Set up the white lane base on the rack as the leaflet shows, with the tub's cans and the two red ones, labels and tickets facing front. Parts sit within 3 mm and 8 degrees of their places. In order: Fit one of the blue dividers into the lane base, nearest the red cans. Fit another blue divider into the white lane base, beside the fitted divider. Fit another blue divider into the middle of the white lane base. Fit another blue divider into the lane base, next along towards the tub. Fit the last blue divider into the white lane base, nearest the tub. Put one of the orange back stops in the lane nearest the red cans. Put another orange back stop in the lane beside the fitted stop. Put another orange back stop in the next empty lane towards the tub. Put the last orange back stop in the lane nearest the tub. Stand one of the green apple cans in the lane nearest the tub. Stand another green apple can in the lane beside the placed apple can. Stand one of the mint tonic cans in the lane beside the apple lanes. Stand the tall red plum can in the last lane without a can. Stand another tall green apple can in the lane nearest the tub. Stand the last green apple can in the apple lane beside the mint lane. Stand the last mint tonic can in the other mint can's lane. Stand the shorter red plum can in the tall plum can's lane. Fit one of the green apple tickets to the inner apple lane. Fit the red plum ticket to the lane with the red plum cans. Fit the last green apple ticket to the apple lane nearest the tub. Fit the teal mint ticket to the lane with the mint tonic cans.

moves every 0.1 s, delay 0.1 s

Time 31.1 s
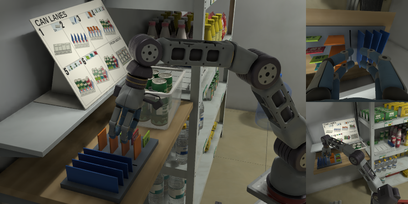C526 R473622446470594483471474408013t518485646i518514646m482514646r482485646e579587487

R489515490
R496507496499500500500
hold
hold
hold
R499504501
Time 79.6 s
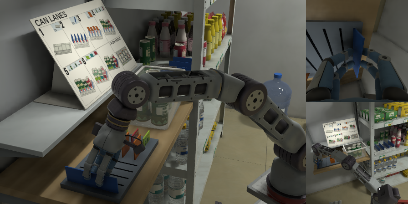C526 R460635421461591483474472408011t518486646i518513647m482514646r482487647e566602472

Rt500504500i500494500m500495500r500505500
Rt500504500i500494500m500495500r500505500
Rt500504501i500494500m500495500r500505500
Rt500504501i500499500m500499500r500500499
Rt500503499i500493497m500494498r500507497
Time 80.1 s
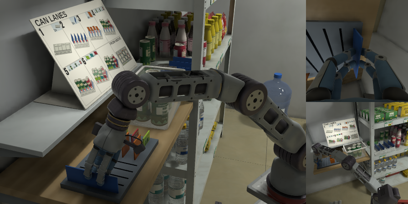C526 R460635421461591483474472408002t518491647i518509648m482509647r482491648e566602472

Rt500509495i500483491m500485492r500516492
Rt500514491i500475485m500476486r500524487
R500499500t500516491i500474485m500476486r500525487
R500494500t500515492i500475486m500477487
R500489499r500524487
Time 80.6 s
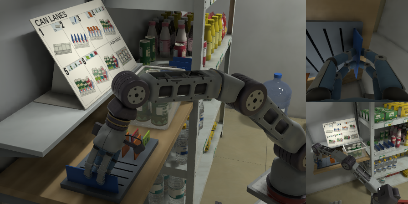C526 R460635421461591483474472408000t518493646i518507646m482507646r482492646e566602472

R500487499
R500487499
R500491500
hold
hold
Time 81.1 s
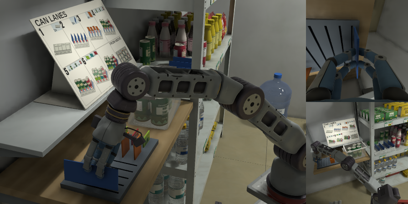C526 R460629421461591483474472408000t518492646i518506646m482507646r482493646e564604471

hold
R509491504499500499500
R521483509498499498500
R538477517496498496500
R550481522495497495500
R557482527494497494500
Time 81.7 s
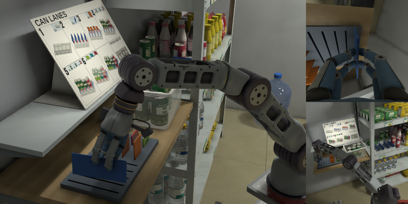C526 R470624425465591479475469408000t518492646i518506646m482507646r482493646e577591478

R558485527494497494500
R557488529494498494500
R556489533494498495500
R553492538495499496500
R550493542496500496500
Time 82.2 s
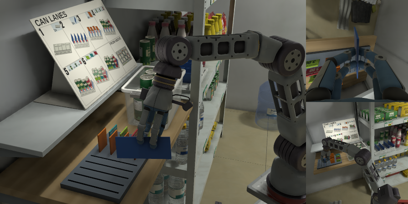C526 R499617439473591468476461411000t518492646i518506646m482507646r482493646e605574495

R546495546497501496500
R542497550497502496500
R539499553498502496500
R537499554498503497500
R535500555499503498500
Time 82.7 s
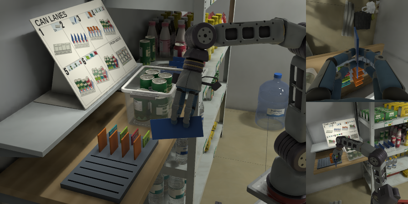C526 R520616461477590463472458414000t518492646i518506646m482507646r482493646e626570504

R535500556499504498500
R533501556499504497500
R533501556499504498500t500515491i500477487m500478488r500523488
R533502556499504498500
R534502557500505498500
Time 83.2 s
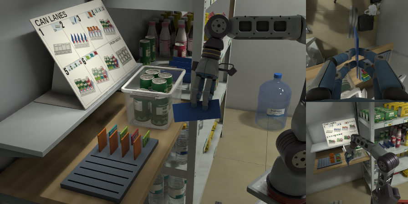C526 R540616491477589461465456418000t518492646i518506646m482507646r482493646e648571503

R533502557500505498500
R533502557500505499500
R533503557500505499500
R534502557500505499500
R533503557500505499500
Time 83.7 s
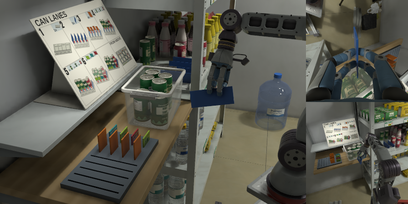C526 R557618518475589462457454422000t518492645i518506646m482507646r482493646e652572493

R532503558500506499500
R531503559500506500500
R529503560500506500500i500478488
R524504562500505502500
R515505563499504503500
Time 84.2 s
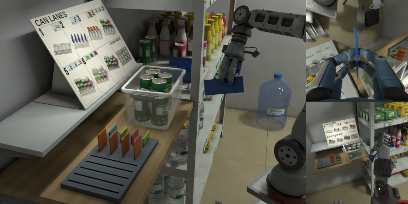C526 R572619544471588463451453427000t518492645i518506646m482507646r482493646e644571491

R497505562499503506500
R479505559499502508500
R462505552499501510500
R452505544499500511500
R444504536499499511500
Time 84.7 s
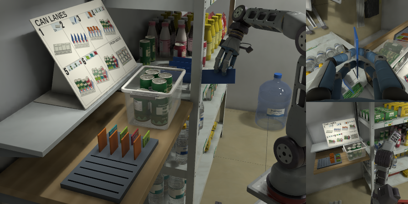C526 R566621575458582462454444431000t518492645i518506646m482507646r482493646e629570515

R440504530500499511500
R438504526502498511500
R438504522505497509500
R439507520513496505500
R445512516520495501500
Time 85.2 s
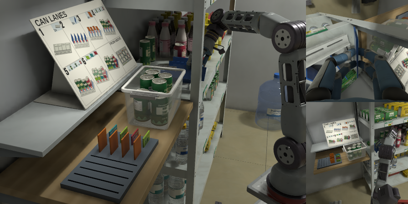C526 R536623589447576462467440427000t518492645i518506646m482507646r482493646e617575533

R462515510522495498500
R480516504519496496500
R493510501512498497500
hold
hold
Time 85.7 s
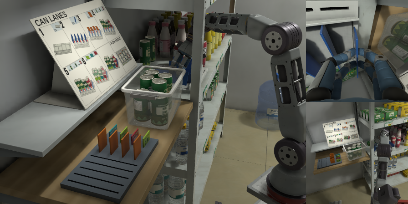C526 R524629593452586482471465411000t518492645i518506646m482507646r482493646e613575532

hold
R499501499501501500500
R499502499502502499500t501516491i500479489
R499503499
R500503500
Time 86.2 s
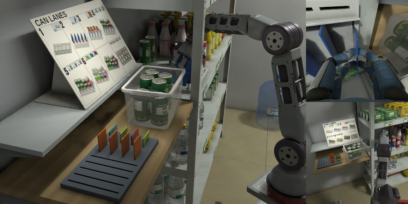C526 R523630593453587484469467411000t519492645i518506646m482507646r482493646e613575531

R500505501
R500506500
R500506500
R501505499
R503503498501500500500
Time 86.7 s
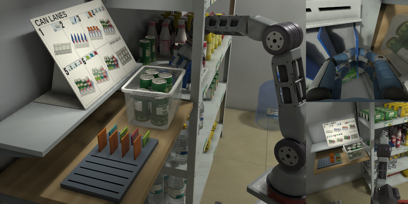C526 R523632593453587484469467411000t519492645i518506646m482507646r482493646e613575531

R504502496502500499500
R504501494506500498500
R504502492509501497500
R504502491512501496500
R503504491511500495500
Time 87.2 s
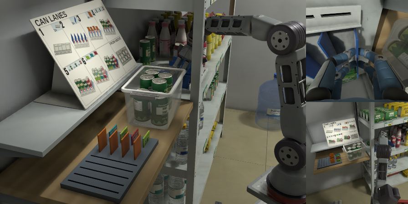C526 R525633591455589493467476409000t519492645i518506646m482507646r482493646e615574526

R501507494506499495500
R498510497500498495500
R497508500493496496500
R496507500489494498500
R498504501491495499500
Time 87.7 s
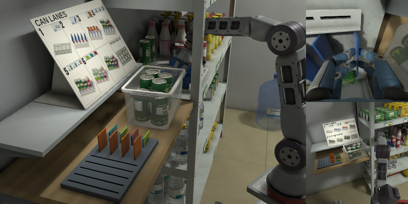C526 R524636589462592491471479407000t519492645i518506646m482507646r482493646e613574527

R499503500
hold
hold
R500499499
R500495500499500500500
R499492503498502502500
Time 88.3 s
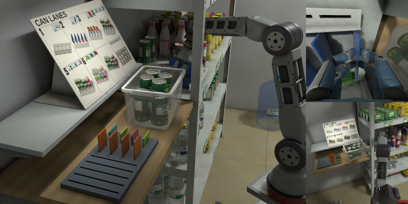C526 R524635589462592487472476407000t519492645i518507646m482507646r482493646e612575529

R499491506497503504500
R498491508496504506500
R498492509496504506500t499516492m500477487r500524487
R498491508497504506500
R498491505498503504500
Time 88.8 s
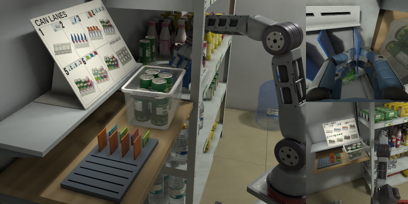C526 R524631592455588484469469410000t518492645i518506646m482507646r482493646e613575531

R499493503
R500497501
hold
hold
hold
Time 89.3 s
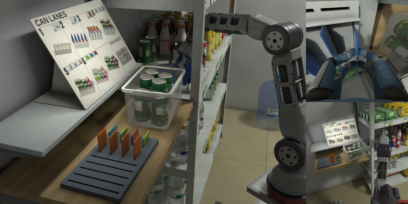C526 R523629593453587484468467411000t518492645i518506646m482507646r482493646e613575531

R499501501499499501500
R499502501498499502500
R500503501
R500504500
R500505500
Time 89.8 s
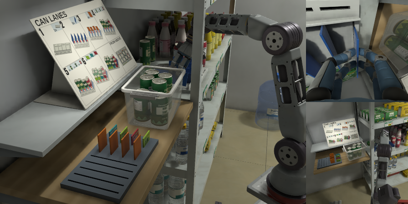C526 R523630593451586483470465412000t518492645i518506646m482507646r482493646e613575531

R500506500
R501506500
R501506499
R502504497501500500500
R504502495503500500500
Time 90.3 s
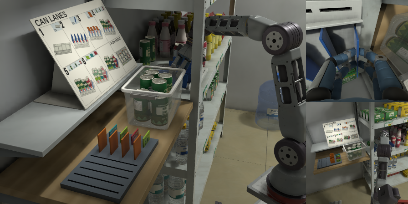C526 R523633593451586482470465412000t518492645i518507646m482507646r482493646e613575531

R504501494506500498500
R504501492509500497500
R504502491511500495500
R505502491511500495500
R502504495507500495500
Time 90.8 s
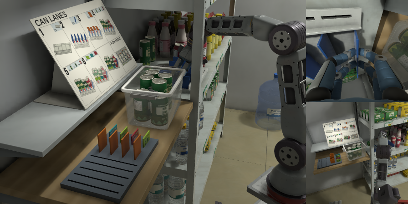C526 R525633590456589494468478408000t518492645i518506646m482507646r482493646e616573525

R500506497501498495500
R497508500494496496500
R496508501491494497500
R497505501493496498500
hold
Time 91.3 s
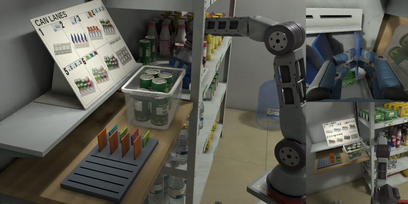C526 R524636589462592488472477407000t518493645i518507646m482507646r482493646e613574528

hold
hold
Rt500508496i500489495m500488494r500513494
Rt500499500i500499500m500499500r500501500
Ri500501500m500501500r500499500
Rt500499500
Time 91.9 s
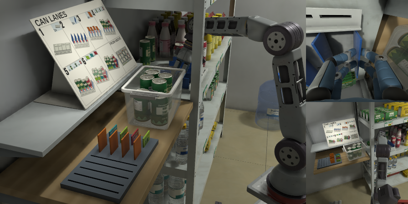C526 R524636589462592488473476407001t518491645i518509647m482509647r482492646e613574528

Rt500499500i500500499m500500499r500499500
Rt500499500i500500499r500499500
Rt500496500i500503500m500503500r500496500
Rt500496500i500504500r500496500
Ri500503500m500503500r500496500
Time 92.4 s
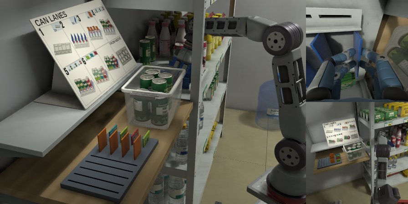C526 R524636589462592487473476407007t518488645i518511647m482512646r482489646e612575529

Ri500504500m500503500r500497500
R501496499t500500501m500502500
R504488499t501499501i500502500
R507482499498501501500r500499500
R509481499494502503500
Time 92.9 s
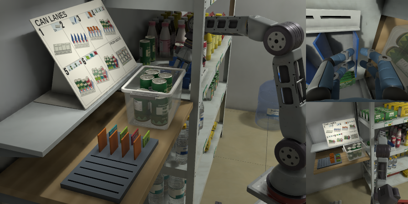C526 R525633589462592487473476407013t518486646i518515647m482514646r482486646e613574528

R518483500489507507500
R534484501482513510500
R549485497481516509500
R556487490484516504500
R556488478489515499500
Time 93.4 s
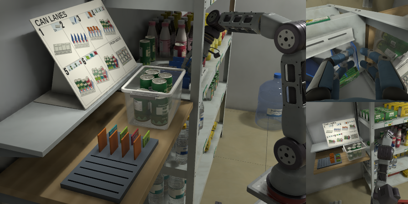C526 R540625587447581475462451422013t519486646i518515647m482514646r482485646e621572525

R553490468492514495500
R543491457494514492500
R529492448495515489500
R511492441495515489500
R493493439496514489500
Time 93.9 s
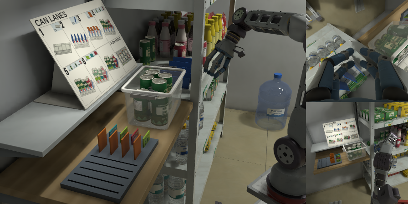C526 R561621567449584479438448442013t519486646i518515647m482514646r482485646e636570501

R480494440496513490500
R473495442496511491500
R471495443496511493500
R470496443496511494500
R471496442497512495500
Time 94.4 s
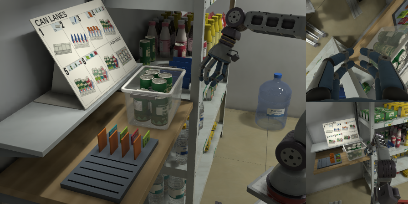C526 R550618538458589484420455461013t519486646i518515647m482514646r482485646e650572492

R472496441497512496500
R474496440497512497500
R475498440496513497500
R474499440496513498500
R472499441496513499500
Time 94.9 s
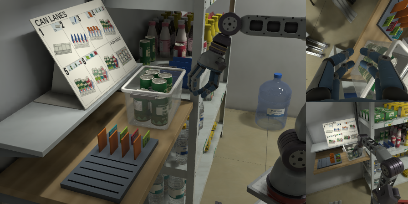C526 R537616509461591488410460482013t519486646i518515647m482514646r482485646e654572502

R468500443496513499500
R464502445496514498500
R459504449497514498500
R454505453497514499500
R450507458497514499500
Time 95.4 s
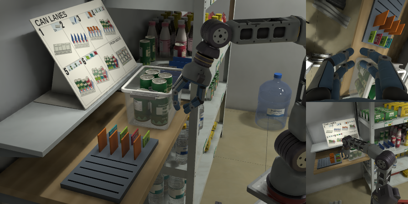C526 R517617480461592493408462508013t519486646i518515647m482514646r482485646e632570505

R448509461497514499500
R448510463497514499500
R450512464497515499500
R456512469498513499500
R466512476499510500500
